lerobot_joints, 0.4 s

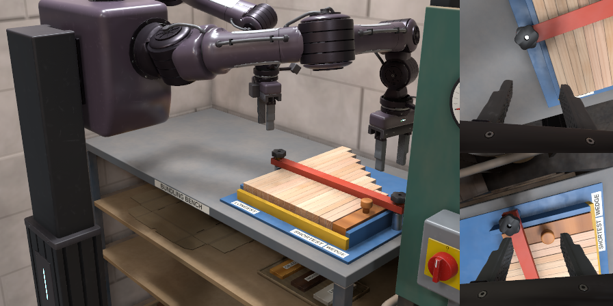R joints 116 69 -122 84 -83 10 24, 476 -470 196, 0 0 -100, -98 18 0, 56. L joints 110 -3 -113 80 -70 23 -31, 477 -68 196, 0 0 -100, -41 -91 0, 56. Torso joints 814. Base. Camera -594 -1144 685, 61 70 -36, 75 -66 -1
{"right_j1.pos": 116.0, "right_j2.pos": 68.6, "right_j3.pos": -122.0, "right_j4.pos": 84.5, "right_j5.pos": -83.1, "right_j6.pos": 9.7, "right_j7.pos": 24.0, "right_grip.pos": 51, "left_j1.pos": 109.5, "left_j2.pos": -2.9, "left_j3.pos": -112.7, "left_j4.pos": 79.8, "left_j5.pos": -69.6, "left_j6.pos": 23.2, "left_j7.pos": -31.4, "left_grip.pos": 51, "t1.pos": 813.8, "forward.pos": 0.0, "left.pos": 0.0, "turn_left.pos": 0.0}

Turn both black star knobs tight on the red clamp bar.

{"right_j1.pos": 116.0, "right_j2.pos": 68.6, "right_j3.pos": -121.8, "right_j4.pos": 84.5, "right_j5.pos": -83.3, "right_j6.pos": 9.7, "right_j7.pos": 23.9, "right_grip.pos": 51, "left_j1.pos": 109.5, "left_j2.pos": -2.8, "left_j3.pos": -112.6, "left_j4.pos": 79.9, "left_j5.pos": -69.7, "left_j6.pos": 23.3, "left_j7.pos": -31.4, "left_grip.pos": 51, "t1.pos": 813.8, "forward.pos": 0.1, "left.pos": 0.0, "turn_left.pos": 0.0}
